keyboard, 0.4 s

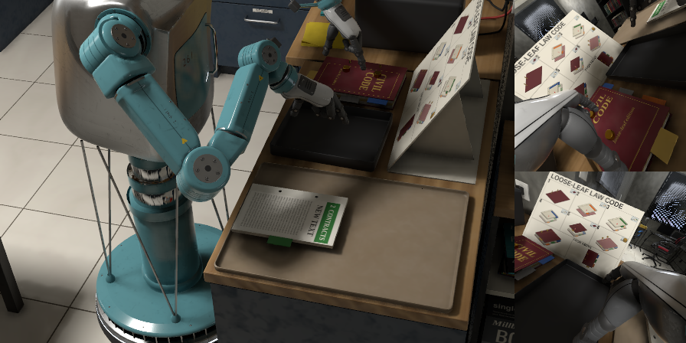R 82 1040 1469, 11 94 31, 94 0 -33, 72, tips 15 -12 123, 15 105 124, 6 44 74. L 163 1076 1766, -1 100 0, -75 -1 66, 72, tips 15 12 123, 16 -105 123, 6 -43 74. Base. Camera 1143, -3 63 78, 100 5 0

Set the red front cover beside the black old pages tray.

R> d13 f7 w30 x13 thumb 0 7 2 index 0 -9 1 L> d10 w8 k2 q5 j1 x13 thumb 0 -9 1 index -1 12 2
